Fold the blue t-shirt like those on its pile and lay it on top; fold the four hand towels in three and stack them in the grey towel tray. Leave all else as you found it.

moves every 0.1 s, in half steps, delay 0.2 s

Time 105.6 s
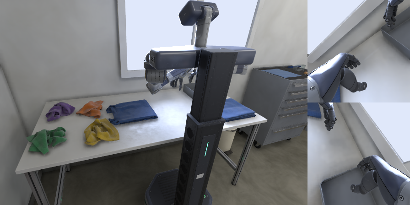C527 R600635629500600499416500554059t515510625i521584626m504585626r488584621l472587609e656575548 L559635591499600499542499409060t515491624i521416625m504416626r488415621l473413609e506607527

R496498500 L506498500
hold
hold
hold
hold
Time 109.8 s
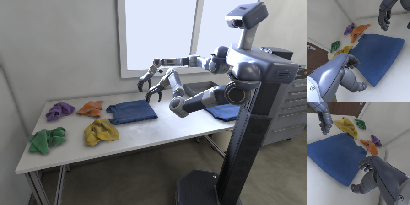C527 R486635576500600500413500450059t515510625i521584626m504585626r488584621l472587609e584575589 L503635525500600500600500497060t515491624i521416625m504416626r488415621l473413609e537606448

hold
R502506498t500497500i500502500m500502500r500502500l500502500 L502506500t500502500i500498500m500498500r500498500l500498500
R502518496 L502518500500498500500
R500528496 L502530502500496502500
R498536496500502502500 L502536504
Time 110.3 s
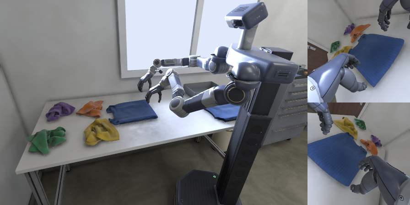C527 R486637576500600500413500450063t515508625i521585626m504586626r488586621l472589609e584576588 L503637525500600499600500498063t515492624i521414625m504414626r488414621l472411609e538606449

R498542496 L502540504502496502500
R500544496 L502544502
R500544496500500502500e494524492 L502546502500496502500
R500544496e494526490 L500544502500496502500
R500544496500502502500e492526490 L502544500
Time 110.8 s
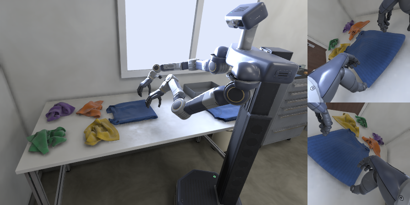C527 R486649576499600499413499451064t515507625i521586626m504586626r488586621l472589609e583583587 L503649527498600500600502502063t515492624i521414625m504414626r488413621l473411609e541610449

R500546496 L502546496
R500542496 L502544496
R500536498 L500538498
R502530498 L500530498
R502522498 L500520498
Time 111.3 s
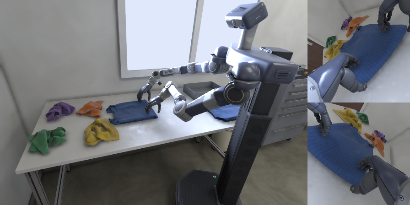C527 R485661575498600499413498451064t515507625i521586626m504586626r488586621l472589609e582590584 L503662527498600500600502502063t515492624i521414625m504414626r488413621l473411609e544613449

R502510498 L502510498
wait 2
Rm499500500
hold
R498502496 L500502496
L500504496
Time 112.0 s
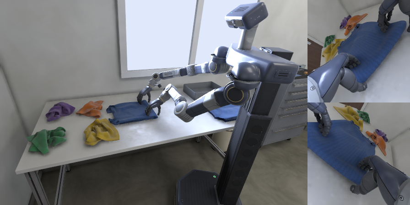C527 R485665575498600499413498451064t515507625i521586626m504586625r488586621l472589609e581593583 L503665527498600500600502502064t515492624i521414625m504414626r488413621l473411609e544613449

R498502496 L500504498
Ri500501500
R502500498i500501499r500501500
Rm500501500
Rm501501500r499501501
Ri500501500
